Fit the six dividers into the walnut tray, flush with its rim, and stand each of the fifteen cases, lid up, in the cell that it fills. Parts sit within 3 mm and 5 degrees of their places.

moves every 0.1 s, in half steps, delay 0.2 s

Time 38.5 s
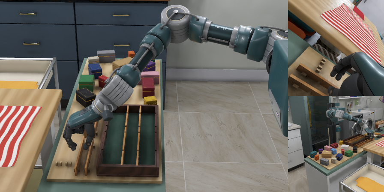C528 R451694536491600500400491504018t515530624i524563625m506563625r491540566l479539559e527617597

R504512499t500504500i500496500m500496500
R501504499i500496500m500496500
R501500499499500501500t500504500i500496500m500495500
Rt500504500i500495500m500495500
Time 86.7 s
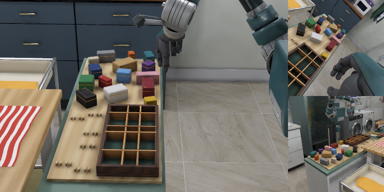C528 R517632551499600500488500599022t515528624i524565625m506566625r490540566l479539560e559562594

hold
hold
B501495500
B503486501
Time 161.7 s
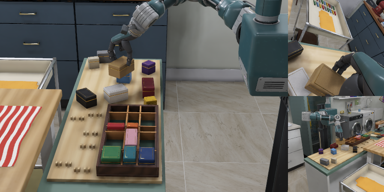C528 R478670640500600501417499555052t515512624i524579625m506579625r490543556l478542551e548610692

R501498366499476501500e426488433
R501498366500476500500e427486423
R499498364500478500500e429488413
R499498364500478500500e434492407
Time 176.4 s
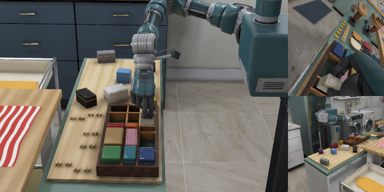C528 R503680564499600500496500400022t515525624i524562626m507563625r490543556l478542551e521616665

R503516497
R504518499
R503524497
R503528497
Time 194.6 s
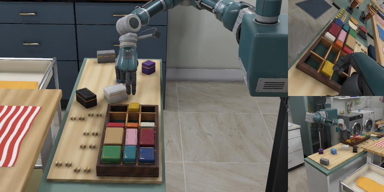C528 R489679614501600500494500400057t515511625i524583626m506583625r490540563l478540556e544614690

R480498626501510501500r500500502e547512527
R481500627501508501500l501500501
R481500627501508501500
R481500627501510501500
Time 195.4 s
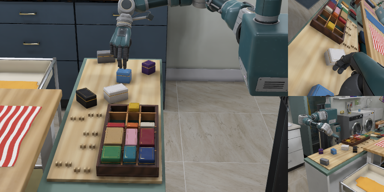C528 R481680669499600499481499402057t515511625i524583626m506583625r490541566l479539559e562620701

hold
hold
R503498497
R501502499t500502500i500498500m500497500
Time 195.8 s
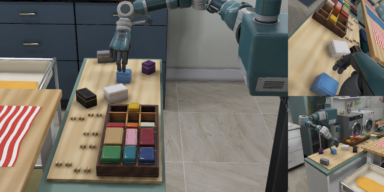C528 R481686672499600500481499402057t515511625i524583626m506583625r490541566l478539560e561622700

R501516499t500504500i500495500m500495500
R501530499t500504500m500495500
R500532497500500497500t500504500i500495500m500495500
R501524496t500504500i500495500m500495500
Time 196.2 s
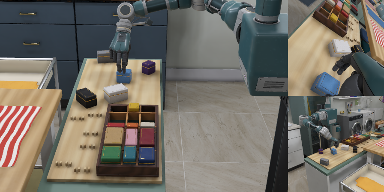C528 R481688672499600500481500402051t515513625i524580626m506579625r490541566l478539560e561623700

R503512497t500504500i500494500m500495500
Rt500505500i500494500m500495500
Rt500505500i500494500m500495500
Rt500503499i500498499m500499499
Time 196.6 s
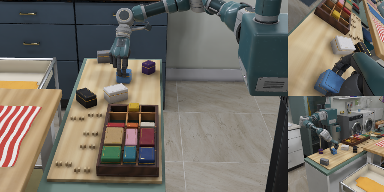C528 R480693672500600499481500402040t515518625i524573626m506573625r490541566l478539560e560624700

Rt501508498i499496499m500498499r500500499l500500499
Rt501514497i499494498m500495498r500500497l501500497
Rt501516497i499493498m500494498
Ri499492498m499493498r500500497l501501497
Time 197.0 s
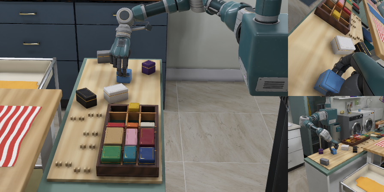C528 R480693672500600500481500402038t515519624i524572625m507572625r490541565l478539559e560624700

Rr500500497l501501497
hold
Rr500500497l500500498
R501496496
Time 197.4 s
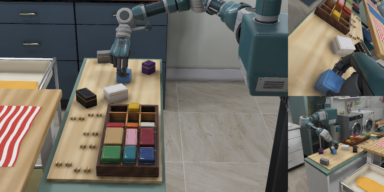C528 R480693672500600500481500402037t515519624i523572625m506572625r490541561l479540555e560624700

Rr500501497l500500498
hold
hold
R501476499r499501498l500501499
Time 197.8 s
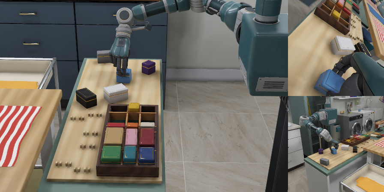C528 R480693672500600500481500402037t515519624i523572625m506572625r490541558l479540553e560624700

R503448497
R501414487e507472501
R501396470500498500500r500501499l500501499
R500416432500496500500
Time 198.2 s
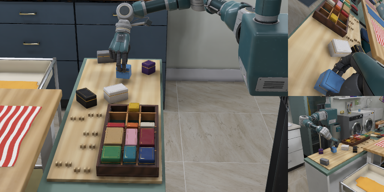C528 R480686671500600500481500402037t515519624i523572625m506572625r490542556l478541551e561623700

R499456393500494500500
R498484371500492500500e465484482
R498494368500492500500e456482476
R499498367500492500500e450482471
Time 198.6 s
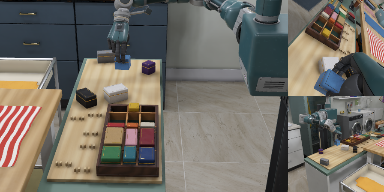C528 R480671655500600500484500401037t515519624i523572625m506572625r490543556l478542551e559618699

R501500368500490500500
R501498368499490501500
R501498368499492501500e437488452
R501500368499492501500e435484444
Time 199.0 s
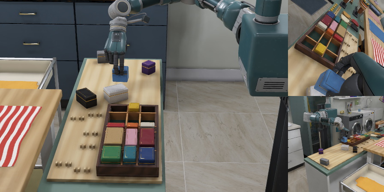C528 R479671627500600501491501400037t515519624i523572625m506572625r490543556l478542551e549614693

R499504376500492500500e437488441
R501526411e452506455
R501542450499498501500e472518475
R503532483e489516492
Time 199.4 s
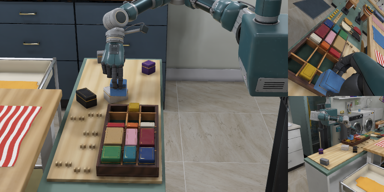C528 R478672600500600501497501400037t515519624i523572625m506572625r490543556l478542551e535611681

hold
hold
hold
R503512497500498500500
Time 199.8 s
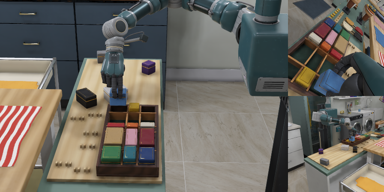C528 R478678597500600500497500400037t515519624i523572625m506572625r490543556l478542551e531613678

R503524497
R503526497
R501518499
R504516499
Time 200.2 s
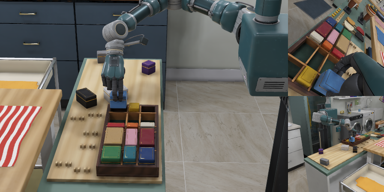C528 R478681597500600500498500400037t515519624i523572625m506572625r490543556l478542551e531614678

R503516497
R503522497
R501528499e494508494
R501526499e494508494
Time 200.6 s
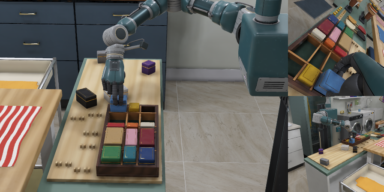C528 R478685597500600500498500400037t515519624i523572625m506572625r490543556l478542551e530616678

R501520499
R504514499501500501500
R503506500
R501502499
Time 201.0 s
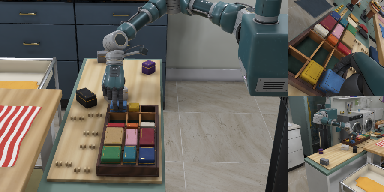C528 R478691597500600500498500400037t515519624i523572625m506572625r490543556l478542551e529618677

hold
hold
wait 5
R503500500t500507499i500496499m500497499
R503502500t501500500i500499500m500499500
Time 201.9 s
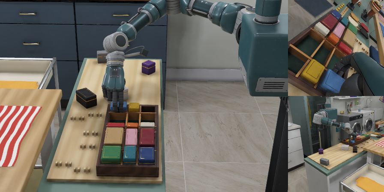C528 R478691597500600500498500400037t515519624i523572625m506572625r490543556l478542551e529619677

Rt500499500i500501500m500501500
R503500497t500499500i500502500m500502500
R503494497t500498500i500503500m500503500
R503480500t500497500i500503500m500503500
R504452510500508500500t500493500i500508500m500508500r500500503l500499503
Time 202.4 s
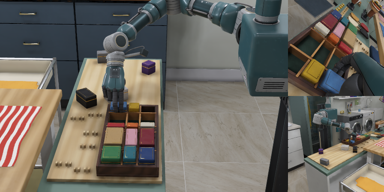C528 R478691597500600500498500400041t515517624i523574625m506574625r490543556l478542551e529619677

R509432528500520500500t500495500r500499504
R520446568500546500500i500505500m500505500r500498507l501498506e568460559
R532472604501568499500l501499503e601466580
R539490620499580499500r500501503e618488583
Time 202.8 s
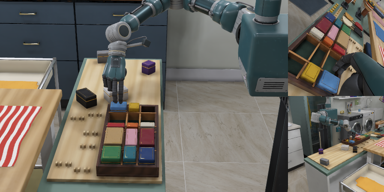C528 R479681602499600500487500401055t514511624i523581625m506581625r490542559l478541553e533615681

R539496617499582499500r500500502l500500502e625524578
R538498616500582500500r500500502e626546566
R535498619501584499500r500499503
R535498621501584499500r500499501l500500502
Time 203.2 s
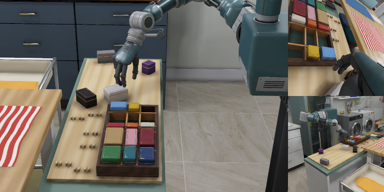C528 R487679627500600500435500424056t514511624i523582625m506582625r490541564l478539557e558612698

R535500621503584500500r500499501
R535500621503584500500l501500501
R533498623503584500500
R532500624501584499500
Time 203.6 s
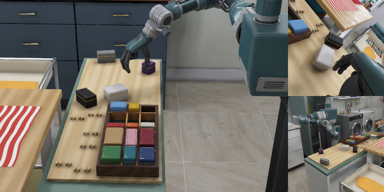C528 R495679654500600500403500477056t514511624i523582625m506582625r490540566l478539559e583623706

R533500623501584499500e558534495
R533504623503582497500
R532508616504578499500
R525530583504556499500
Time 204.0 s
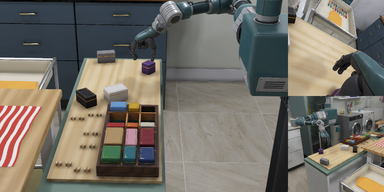C528 R502679680499600499407499537056t514511624i523582625m506582625r490540566l479539559e599631707

R513544544501530499500
R504534516501512499500
R501512504
hold
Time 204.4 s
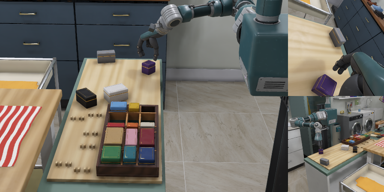C528 R506686695500600500425500567056t514511624i523582625m506582625r490540566l479539559e604633706

R503500497
R503502497t501503500i500497500m500498500
R503516497t501505500i500495500m500495500
R503530497499502499500t500505500i500495500
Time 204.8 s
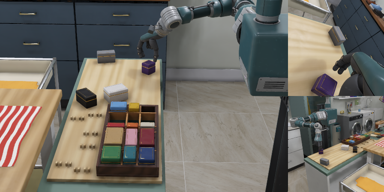C528 R506687695500600501426499567056t514511624i523582625m506582625r490540566l479539559e603633706

R503532497t500505500i500495500m500495500
R501524499500502500500t500504500i500496500m500495500
R501514499t500504500i500496500m500496500
Rt500504500i500496500m500496500
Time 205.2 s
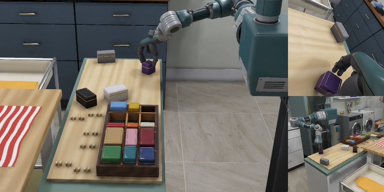C528 R506692695500600500426500568044t515517624i523576625m506576625r490540566l479539559e602632706

Rt500499500i500496500m500496500
Rt500502500i500499500m500499500
Rt501509499i500498500m500498499r500501498l500500499
Rt501515497i500496499m500496498r500500497l500500497
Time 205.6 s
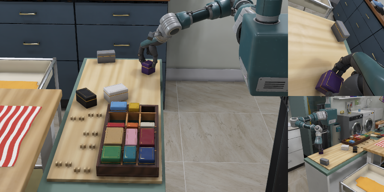C528 R506694695500600501427500568040t515517624i524572625m506572625r490540566l479539559e602632706

Rt501515497i499494499m500494498r500500497
Rt501515497i499492498m500492498r500500497l501500497
R501494499r500500497
R501474499r500500497l501501498
